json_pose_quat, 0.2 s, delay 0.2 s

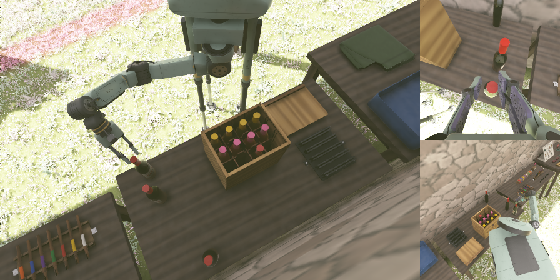R 706 -303 1021, 34 44 -83, 79 -62 0, 34. Base. Camera 960 98 1860, -38 -10 -92, -12 99 -6
{"arm": {"position": [0.706, -0.303, 1.021], "rotation": [0.130, -0.861, -0.417, -0.263], "gripper": 0.034}, "base": [0.000, 0.000, 0.000]}

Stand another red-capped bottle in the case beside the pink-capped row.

{"arm": {"position": [0.707, -0.307, 1.015], "rotation": [0.129, -0.861, -0.417, -0.262]}}
